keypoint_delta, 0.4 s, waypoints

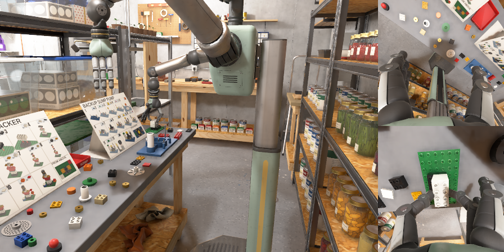R -224 434 1815, 0 100 1, -96 0 28, 25, tips 0 -22 144, 23 80 145, 0 20 146, -23 78 145. L -301 104 1007, 0 100 1, -30 -1 95, 126, tips 0 76 145, 23 -74 147, 0 -74 147, -23 -74 147. Base. Camera 502, 0 25 97, 100 -1 0

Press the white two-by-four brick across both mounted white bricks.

R502519501490499505518500497t500524489i500500500m500463481r500501500 L498501501501499499501499499 B500500500
